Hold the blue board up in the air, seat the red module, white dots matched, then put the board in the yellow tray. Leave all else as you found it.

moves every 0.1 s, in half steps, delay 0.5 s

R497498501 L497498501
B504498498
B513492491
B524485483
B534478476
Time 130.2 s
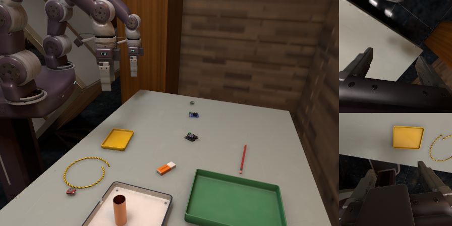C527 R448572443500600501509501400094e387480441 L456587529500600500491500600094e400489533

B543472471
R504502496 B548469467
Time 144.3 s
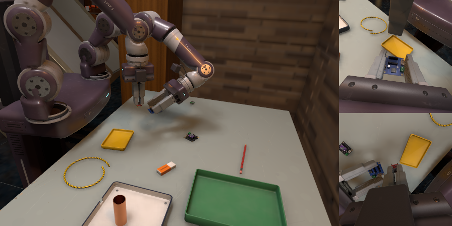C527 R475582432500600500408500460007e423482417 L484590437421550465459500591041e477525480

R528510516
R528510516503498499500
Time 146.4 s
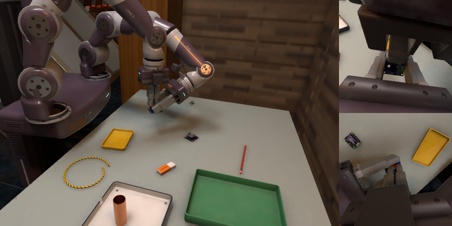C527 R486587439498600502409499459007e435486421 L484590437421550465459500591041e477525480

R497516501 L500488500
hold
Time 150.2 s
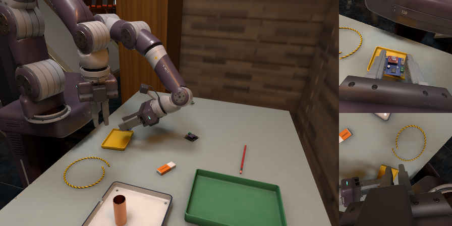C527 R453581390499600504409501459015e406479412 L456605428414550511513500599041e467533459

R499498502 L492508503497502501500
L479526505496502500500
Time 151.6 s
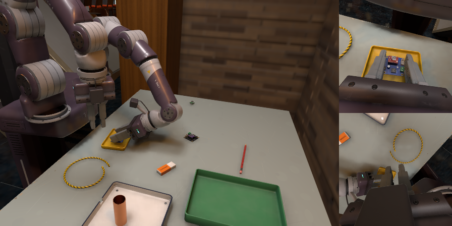C527 R453582389498600503409500459015e406479412 L452616429415551512516503599041e467539457

hold
hold
L498492504
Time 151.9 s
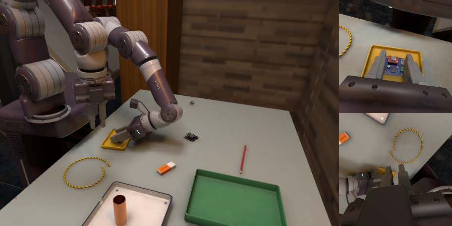C527 R453582389498600503409500459015e406479412 L452616429415551512516503599041e467539457

L498480504
L502460501
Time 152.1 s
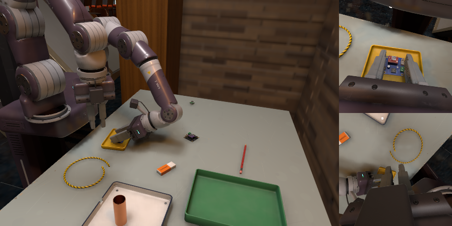C527 R453582389498600503409500459015e406479412 L452616429415551512516503599049e467539457

L509440500
L519426498
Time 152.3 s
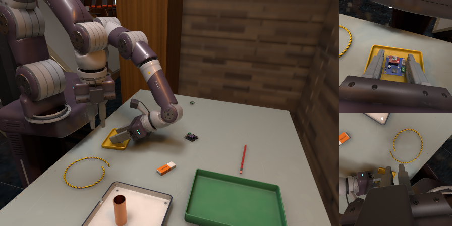C527 R453582389498600503409500459015e406479412 L452616429415551512516503599048e467539457

L523416498
L519432498
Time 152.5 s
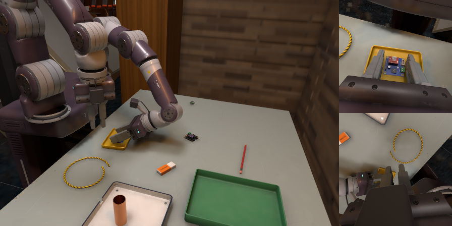C527 R453582389498600503409500459015e406479412 L452614429415551512516503599048e466538457

L508466502
hold
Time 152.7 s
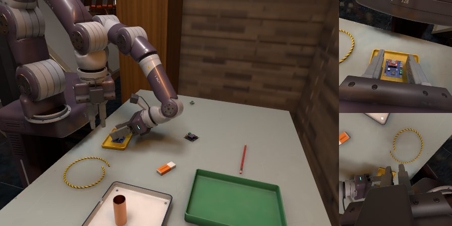C527 R453582389498600503409500459015e406479412 L453608429415551512515503599048e466533458

hold
L497500501
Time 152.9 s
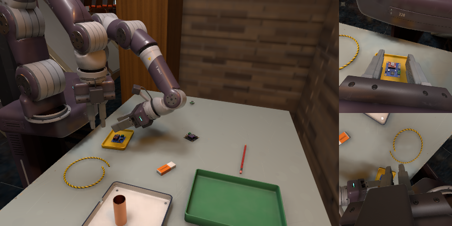C527 R453582389498600503409500459015e406479412 L456599428415551511515503599048e466529460

hold
hold
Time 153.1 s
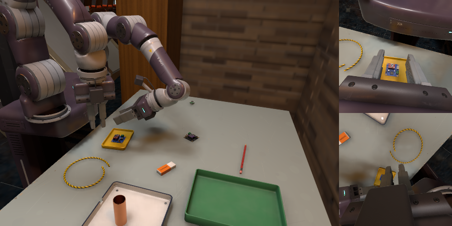C527 R453582389498600503409500459015e406479412 L457594428415551512515503599048e465527461

hold
L498500504
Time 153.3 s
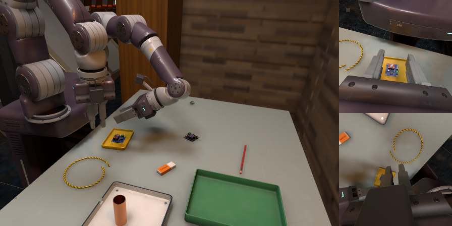C527 R453582389498600503409500459015e406479412 L457594428415551512515503599048e466527460

hold
hold
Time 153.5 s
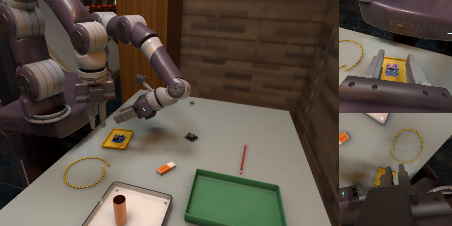C527 R453582389498600503409500459015e406479412 L457595428415551512516503599048e466527460

hold
hold
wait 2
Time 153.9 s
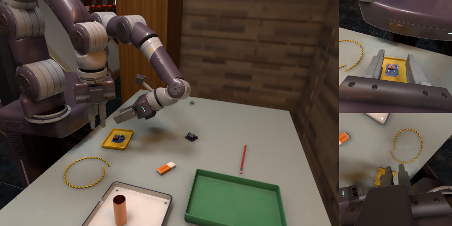C527 R453582389498600503409500459015e406479412 L457595428415551512516503599048e466527460

hold
hold
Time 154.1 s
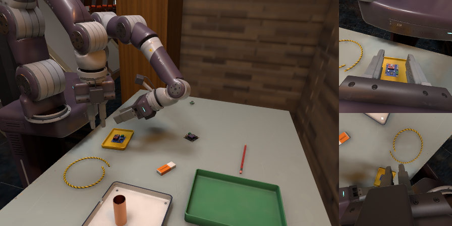C527 R453582389498600503409500459015e406479412 L457595428415551512516503599048e466527460

hold
hold
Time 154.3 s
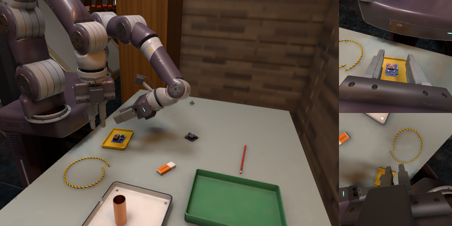C527 R453582389498600503409500459015e406479412 L457595428415551512516503599048e466527460

hold
hold
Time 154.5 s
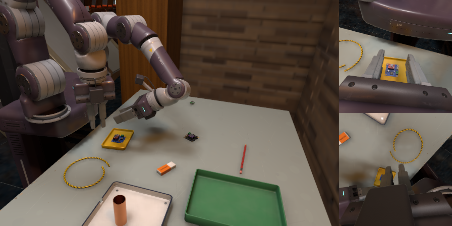C527 R453582389498600503409500459015e406479412 L457595428415551512516503599048e466527460

hold
hold
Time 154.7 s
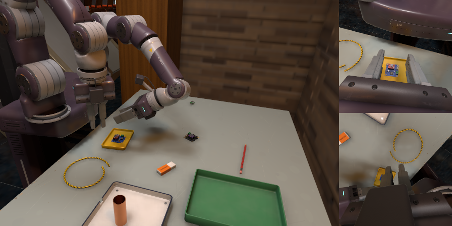C527 R453582389498600503409500459015e406479412 L457595428415551512516503599048e466527460

done
